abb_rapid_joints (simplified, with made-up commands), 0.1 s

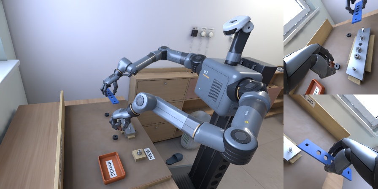R joints 62 76 -70 103 68 -44 34, 659 -268 136, 1 1 -100, 96 29 1, 36, tips 17 20 123, 26 72 125, 6 73 124, -14 43 56. L joints 56 54 -62 108 51 -56 40, 623 66 124, 3 -3 -100, -87 50 -4, 21, tips 17 -28 123, 25 -68 125, 6 -62 123, -14 -43 57. Torso joints 692. Base. Camera 711 678 637, -25 -85 -46, -97 22 12
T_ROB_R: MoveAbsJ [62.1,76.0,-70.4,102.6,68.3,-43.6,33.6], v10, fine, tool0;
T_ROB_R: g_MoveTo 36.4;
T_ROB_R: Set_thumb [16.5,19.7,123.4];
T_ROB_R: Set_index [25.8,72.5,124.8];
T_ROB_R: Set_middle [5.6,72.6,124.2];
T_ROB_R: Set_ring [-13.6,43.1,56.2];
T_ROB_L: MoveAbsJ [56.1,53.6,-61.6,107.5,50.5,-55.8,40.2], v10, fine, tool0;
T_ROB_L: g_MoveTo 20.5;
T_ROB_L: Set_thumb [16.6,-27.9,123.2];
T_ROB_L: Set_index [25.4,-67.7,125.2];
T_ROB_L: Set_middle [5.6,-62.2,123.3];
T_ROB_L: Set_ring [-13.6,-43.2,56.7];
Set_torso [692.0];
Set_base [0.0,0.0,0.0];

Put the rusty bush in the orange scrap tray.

T_ROB_R: g_MoveTo 21.8;
T_ROB_R: Set_thumb [17.5,35.0,120.6];
T_ROB_R: Set_index [24.9,65.3,123.0];
T_ROB_R: Set_middle [5.6,65.5,122.3];
T_ROB_R: Set_ring [-13.5,43.2,56.2];
T_ROB_L: MoveAbsJ [55.2,58.3,-59.9,105.7,58.3,-51.4,29.6], v300, fine, tool0;
T_ROB_L: g_MoveTo 5.6;
T_ROB_L: Set_thumb [19.4,-41.8,119.3];
T_ROB_L: Set_index [24.4,-54.6,121.2];
T_ROB_L: Set_middle [5.6,-60.6,122.7];
T_ROB_L: Set_ring [-13.5,-42.8,56.7];
